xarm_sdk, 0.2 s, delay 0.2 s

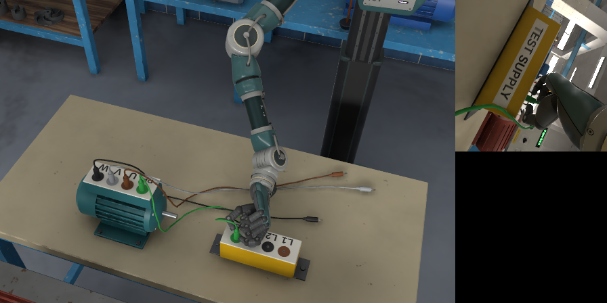R 757 -272 96, 72 -66 -21, 68 73 3, 13, tips 17 27 106, 17 67 108, 7 44 73, -10 40 63, -22 39 58. Base. Camera 1426 -138 1163, -65 -15 -75, -22 97 0
arm.set_servo_cartesian([757.0, -272.0, 95.8, 173.2, 77.6, 130.4])
arm.set_gripper_position(111)
arm.move_thumb(16.9, 27.5, 106.2)
arm.move_index(17.4, 66.6, 107.9)
arm.move_middle(6.7, 43.6, 72.8)
arm.move_ring(-9.6, 39.6, 63.2)
arm.move_little(-21.6, 39.3, 57.7)
base.move(0.0, 0.0, 0.0)

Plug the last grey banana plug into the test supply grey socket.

arm.set_servo_cartesian([753.4, -269.5, 97.1, 173.2, 77.6, 130.4])
arm.set_gripper_position(105)
arm.move_thumb(16.8, 27.2, 106.3)
arm.move_index(17.2, 66.0, 108.0)
arm.move_middle(6.7, 43.6, 74.3)
arm.move_ring(-9.7, 40.4, 65.7)
arm.move_little(-21.5, 39.5, 59.3)
base.move(-0.1, -0.1, 0.0)
